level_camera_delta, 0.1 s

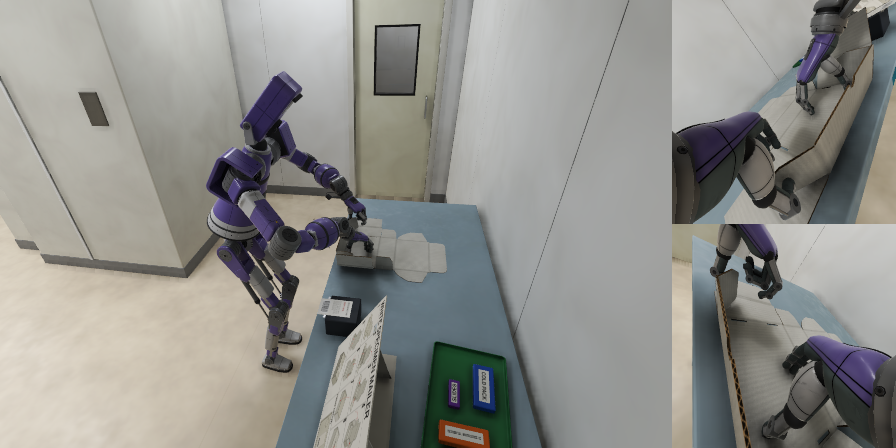R 62 979 1285, 2 100 0, 84 -1 54, 80, tips 15 -2 124, 21 94 125, 4 92 125, -13 95 122. L 71 949 1468, 14 98 -13, -69 20 69, 31, tips 16 -15 107, 16 -78 108, 6 -43 74, -10 -40 66. Base. Camera 995, -2 54 84, 100 4 0

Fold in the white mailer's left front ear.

R499517498500500501498t501510501i500500500m499514501r500500500 L517497479503504503499t499500500i499499499m500499500r500500499 B500500500
